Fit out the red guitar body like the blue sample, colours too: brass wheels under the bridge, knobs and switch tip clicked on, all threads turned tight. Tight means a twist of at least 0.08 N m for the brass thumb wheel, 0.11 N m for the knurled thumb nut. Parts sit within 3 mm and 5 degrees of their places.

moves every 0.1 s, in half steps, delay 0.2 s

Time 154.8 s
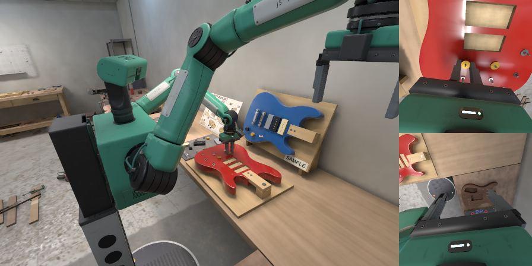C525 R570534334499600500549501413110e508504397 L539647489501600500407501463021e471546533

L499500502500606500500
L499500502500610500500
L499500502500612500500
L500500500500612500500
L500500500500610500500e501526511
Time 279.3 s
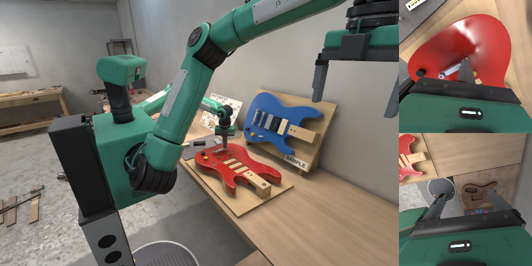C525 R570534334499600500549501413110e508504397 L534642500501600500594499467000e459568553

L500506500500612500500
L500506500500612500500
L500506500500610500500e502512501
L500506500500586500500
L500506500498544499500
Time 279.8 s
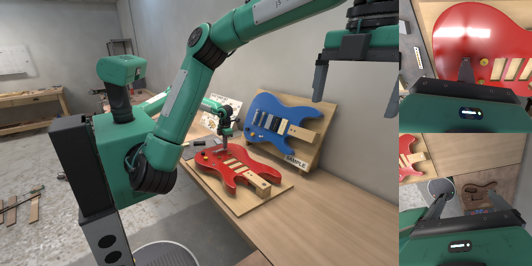C525 R570534334499600500549501413110e508504397 L534642500500600500520500402000e459572554

hold
hold
L498498499
L498490499501492498500
L498488499501454498500
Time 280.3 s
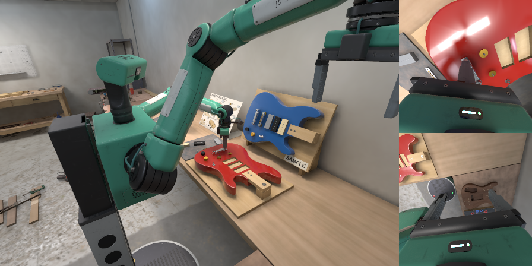C525 R570534334499600500549501413110e508504397 L534642500501600500481500402000e459572554

L498492499500414500500e504488495
L498496499500394500500e504488495
L497498500500390500500
L497500500500390500500
L497500500498390499500e501488496
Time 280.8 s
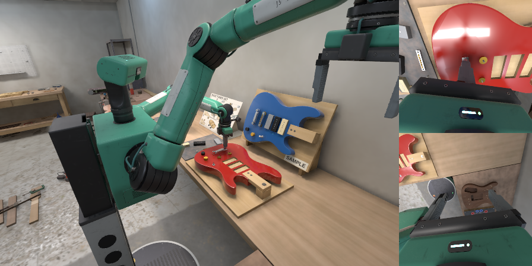C525 R570534334499600500549501413110e508504397 L534641500501600500534500406000e459570554

L498498499498390499500
L498496499500390500500
L497498500500390500500
L497500500500390500500e501484496
L497498500500390500500
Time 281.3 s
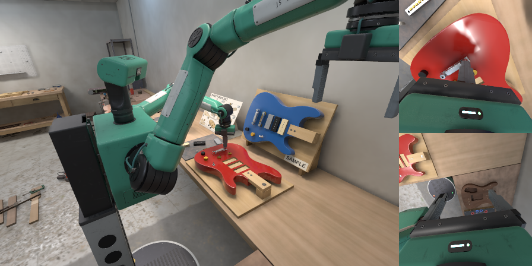C525 R570534334499600500549500413110e508504397 L534641500501600500598499481000e459567553

L498498499500390500500
L498500499500390500500
L498498499501390498500e504484493
L497498500501390498500
L497498500498390499500e501480493
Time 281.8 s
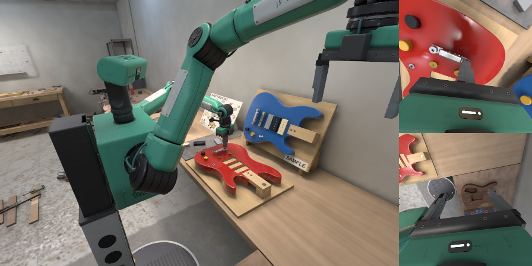C525 R570534334499600500549501413110e508504397 L534641500501600500567500574000e460563552

L498498499498390499500
L497498500500390500500
L497498500500390500500
L498498499500390500500e505480488
L498498499500390500500
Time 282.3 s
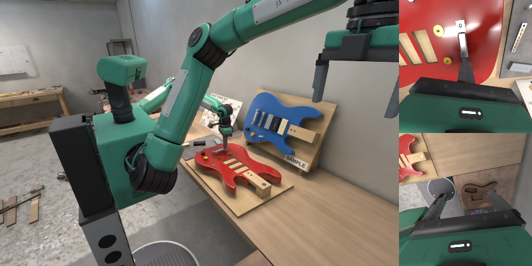C525 R570534334499600500549501413110e508504397 L534641500501600500470500595000e460558550

L498498499500390500500
L497498500500390500500e506480487
L497498500500390500500
L497498500500392500500
L497500500500398500500e507478482
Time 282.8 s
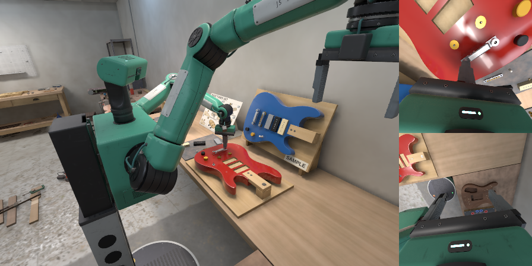C525 R570534334499600500549501413110e508504397 L534641500501600500403501523000e460552547

L498506499500436500500
L498514499500484500500
L497510500500542500500
L497506503500588500500
L497506503500608500500
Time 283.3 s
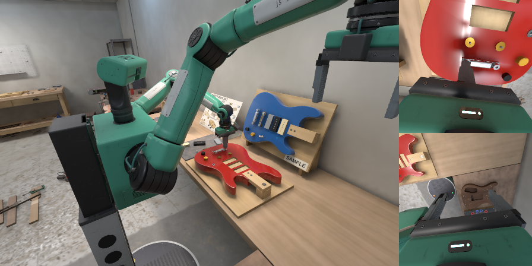C525 R570534334499600500549501413110e508504397 L534642500501600500410501457000e462547543

L499506502500612500500e500528513
L499506502500612500500
L499506502500612500500
L499506502500612500500
L499506502501612498500e501528511
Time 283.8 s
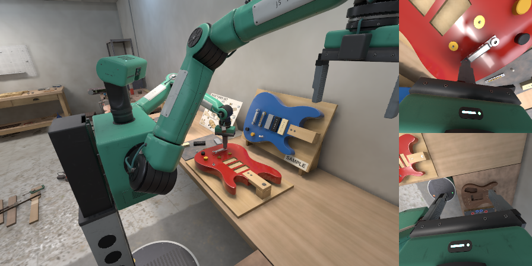C525 R570534334499600500549501413110e508504397 L534642500501600500411500546000e461554547

L500506503500612497500
L499506502500612500500e501524508
L499506502500612500500
L499506502500614500500
L499506502500614500500e501520506
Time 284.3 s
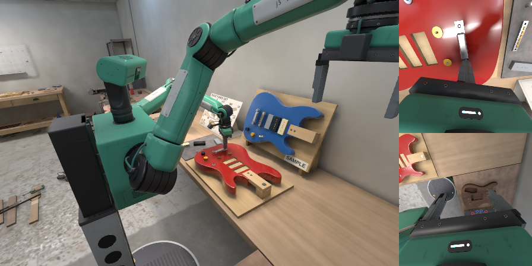C525 R570534334499600500549501413110e508504397 L534642500501600500494500600000e460560550

L500506503501612498500
L502506501501612498500
L502506501500612500500
L499506502500612500500e502518504
L499506502500612500500
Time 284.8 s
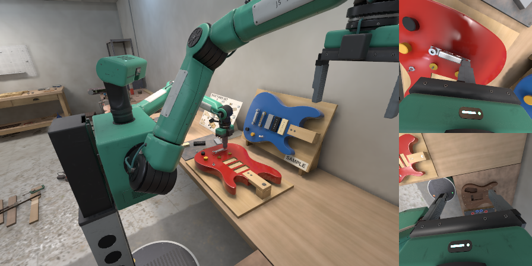C525 R570534334499600500549501413110e508504397 L534642500501600501583499556000e460564552

L499506502500612500500
L499506502500612500500e499516504
L499506502501612498500
L499506502501612498500
L500506503500612500500
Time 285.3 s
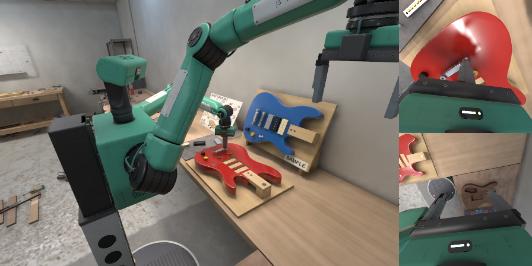C525 R570534334499600500549501413110e508504397 L534643500501600500591499458000e460568553

L500506503500612500500e500514503
L500508503500612500500
L502508501501606498500
L502506501501568498500
hold
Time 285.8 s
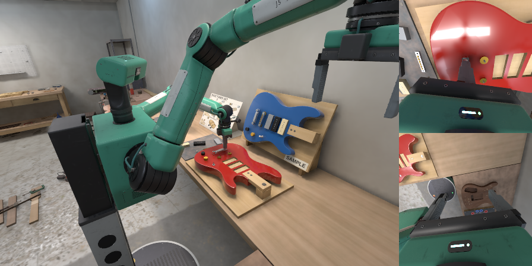C525 R570534334499600500549501413110e508504397 L534643500501600500511500401000e459571554

hold
hold
L502498501
L502492501500494500500
L500490500500456500500e498486499
L496492499500414497500
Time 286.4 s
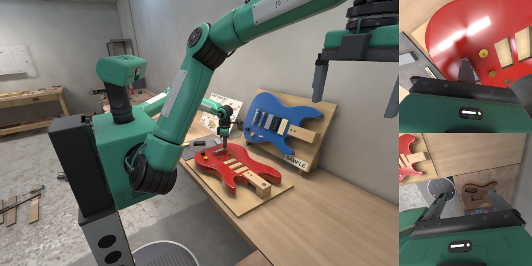C525 R570534334499600500549501413110e508504397 L534643500501600500482500402000e459572554

L496496499501394498500
L497498500500390500500
L498498499498390499500e505490494
L498498499498390499500
L497498500500390500500
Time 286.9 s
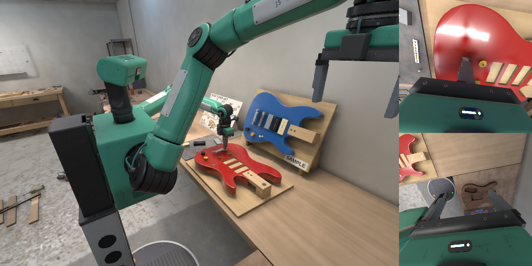C525 R570534334499600500549501413110e508504397 L534641500501600501553500415000e459569554

L497498500500390500500e505490494
L498498499500390500500
L498498499498390499500e504482493
L497500500498390499500
L497498500500390500500
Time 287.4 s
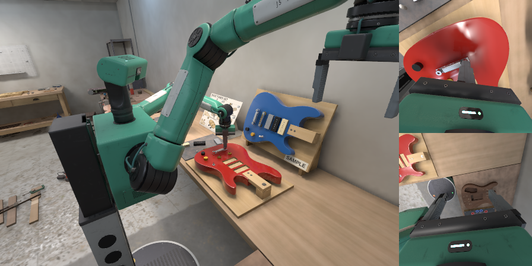C525 R570534334499600500549501413110e508504397 L534641500501600501600499502000e459566553

L498498499500390500500
L497498500500390500500e504484493
L497498500500390500500
L498498499500390500500
L497500500500390500500e505486491
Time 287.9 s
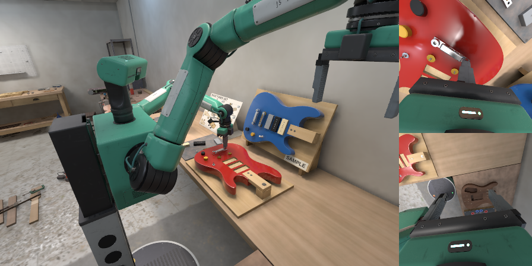C525 R570534334499600500549501413110e508504397 L534642500501600500550500587000e460561551

L497498500500390500500
L498498499500390500500e505478488
L498498499500392500500
L497498500501392498500
L497498500500390500500
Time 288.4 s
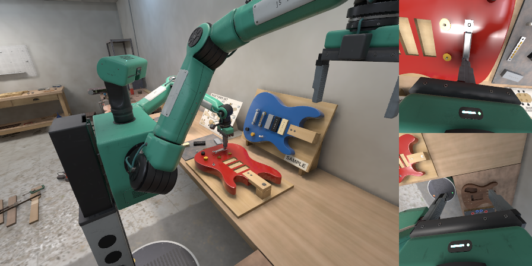C525 R570534334499600500549501413110e508504397 L534642500501600500451500587000e460556549

L498498499500390500500e506476484
L497498500500390500500
L496498499500390500500
L497500500500398500500
L498508499500436500500
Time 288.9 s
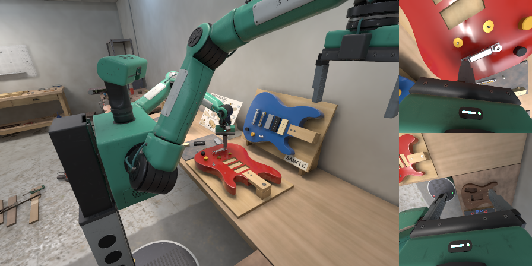C525 R570534334499600500549501413110e508504397 L534642500501600500400501503000e461549545

L498512499500484500500
L497510500500542500500e505516504
L499506502500588500500e503528513
L499508502500608500500
L499508502500612500500
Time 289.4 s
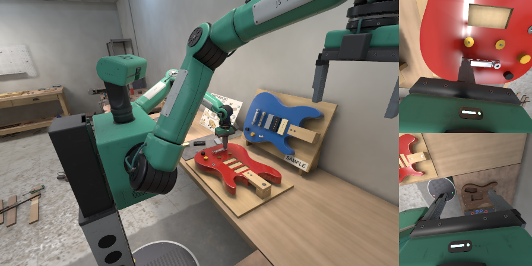C525 R570534334499600500549501413110e508504397 L534643500501600500405501468000e462547543

L499508502500612500500e501532514
L499508502500612500500e501526511
L499508502500612500500e501528511
L499508502500612500500e500530513
L500508500500612500500e502530510
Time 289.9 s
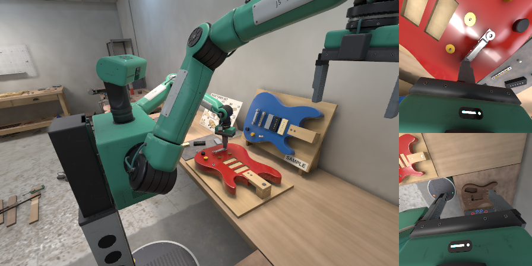C525 R570534334499600500549501413110e508504397 L534643500501600500423500563000e461554547

L500508500498612499500e500528510
L500508500498614499500e500526510
L500508500501614498500
L500508500501612498500
L500508500500612500500
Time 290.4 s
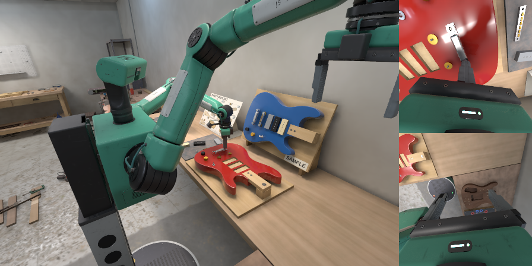C525 R570534334499600500549500413110e508504397 L534643500501600500514500599000e460560550

L500508500500612500500e501522506
L500508500500612500500e502520504
L500508500500612500500e502520504
L500508500500614500500e501522506
L500508500500614500500e501522506
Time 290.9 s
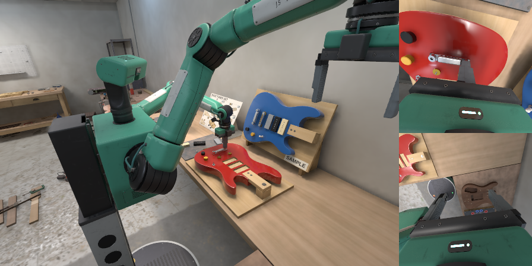C525 R570534334499600500549500413110e508504397 L534643500501600501592499539000e460564552

L500508500500612500500e502520504
L498508499500612500500e502520504
L498508499500612500500e503520503
L498508499500612500500e504520501
L498508499500612500500e504520501
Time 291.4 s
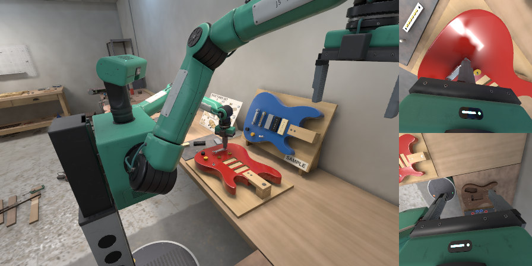C525 R570534334499600500549501413110e508504397 L534643500501600501580499441000e459568553

L498508499500614500500e504520501
L498508499500606500500e500514503
L498508499500566500500e502512501
L498508499500526500500
hold
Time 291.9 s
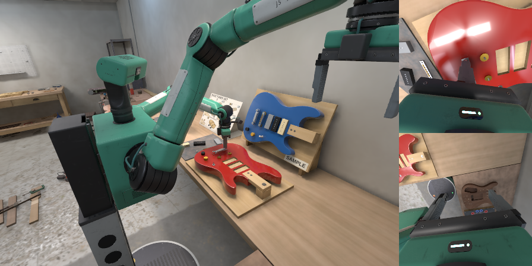C525 R570534334499600500549501413110e508504397 L534643500501600500492500400000e459571554

hold
L497500500
L497492500500494500500
L497490500500454500500
L498492499498414499500
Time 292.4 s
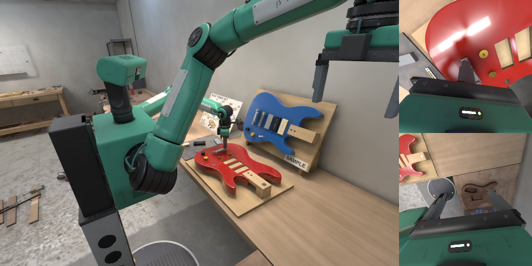C525 R570534334499600500549501413110e508504397 L534643500501600500482500402000e459571554

L497498500498394499500e504492495
L497498500500390500500
L498498499500390500500
L498498499500390500500e505490494
L497498500500390500500
